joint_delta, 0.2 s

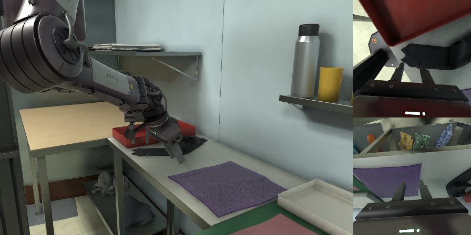R joints -30 41 -26 121 5 -55 45, 336 -208 82, 45 -1 -89, 2 100 0, 36. L joints -10 -7 -6 95 -52 -89 -62, 350 66 53, -7 -14 -99, 88 -48 1, 42. Torso joints 870. Base. Camera -83 -855 388, 53 82 -24, 84 -54 0

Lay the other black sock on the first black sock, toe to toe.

L505518487484509522507500 B500500500
